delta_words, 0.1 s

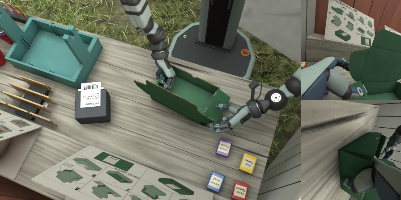R -73 1090 484, -47 69 -55, 83 13 -54, 4, tips 14 29 103, 19 45 102, 5 45 101, -10 40 53. L 114 998 327, -84 41 34, 39 5 92, 59, tips 12 -7 104, 20 -78 105, 6 -78 105, -8 -34 55. Base. Camera 1111, -10 93 36, 99 10 0

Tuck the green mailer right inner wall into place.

R left 1 down 4 cw 1 tipleft 1 close 4t503527486i499493497m499493497r501498499 L right 18 up 8 near 7 tipaway 0 open 12t500506500i500495500m500496500r500500500 B500500500
